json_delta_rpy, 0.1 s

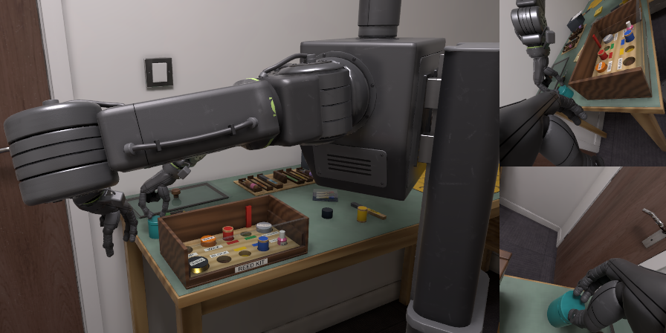R 568 8 57, 0 0 -100, 87 49 0, 16, tips 12 24 105, 20 52 105, 5 52 105, -9 34 55, -18 33 50. L 463 219 99, -1 4 -100, -26 97 4, 53, tips 13 -6 104, 20 -72 105, 6 -72 105, -8 -33 56, -18 -33 49. Base. Camera -148 740 500, 49 -82 -31, -86 -51 0

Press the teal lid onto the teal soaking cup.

{"right": {"position": {"x": 0.1, "y": 0.1, "z": -2.3}, "grip": 0.16, "thumb": {"thumb_x": -1.0, "thumb_y": -2.7, "thumb_z": 1.8}, "index": {"index_x": 0.0, "index_y": 3.0, "index_z": 0.4}, "middle": {"middle_x": 0.0, "middle_y": 3.5, "middle_z": 1.4}}, "left": {"grip": 0.65}}
